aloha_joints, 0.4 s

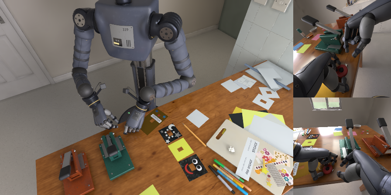R joints 18 18 -41 112 -143 64 -141, 436 54 45, -22 55 -81, 93 37 0, 7, tips 15 31 125, 15 62 125, 6 44 74, -10 40 66, -22 39 59. L joints -4 23 -23 127 15 -73 36, 411 109 -3, -3 -30 -95, -100 6 2, 29, tips 16 -17 107, 16 -77 107, 6 -44 74, -10 -40 66, -21 -40 59. Torso joints 789. Camera 819 392 766, -61 -25 -75, -32 95 -6
[-0.075, 0.399, -0.394, 2.210, 0.268, -1.268, 0.635, 0.30, 0.016, -0.017, 0.107, 0.016, -0.077, 0.107, 0.006, -0.044, 0.074, -0.010, -0.040, 0.066, -0.021, -0.040, 0.059, 0.318, 0.316, -0.708, 1.957, -2.490, 1.110, -2.469, 0.07, 0.015, 0.031, 0.125, 0.015, 0.062, 0.125, 0.006, 0.044, 0.074, -0.010, 0.040, 0.066, -0.022, 0.039, 0.059, 0.789]

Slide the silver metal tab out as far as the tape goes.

[-0.079, 0.401, -0.393, 2.210, 0.269, -1.264, 0.634, 0.21, 0.017, -0.023, 0.107, 0.017, -0.071, 0.108, 0.006, -0.044, 0.074, -0.010, -0.040, 0.066, -0.021, -0.039, 0.059, 0.318, 0.316, -0.708, 1.957, -2.491, 1.110, -2.468, 0.07, 0.015, 0.031, 0.125, 0.015, 0.063, 0.125, 0.006, 0.044, 0.074, -0.010, 0.040, 0.066, -0.021, 0.039, 0.060, 0.789]
